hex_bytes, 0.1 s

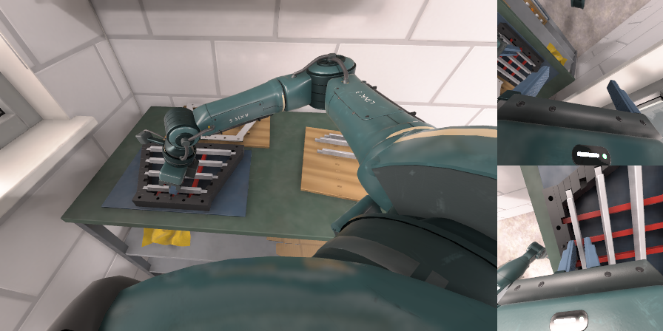R -199 420 314, -34 94 3, 7 0 100, 16. L -387 160 100, 0 100 0, -82 0 -57, 110. Base. Head -35 47. Camera 471, 0 73 68, 100 0 0

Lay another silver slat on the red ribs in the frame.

818811723800800800DB0800800800800800800000800800800800800
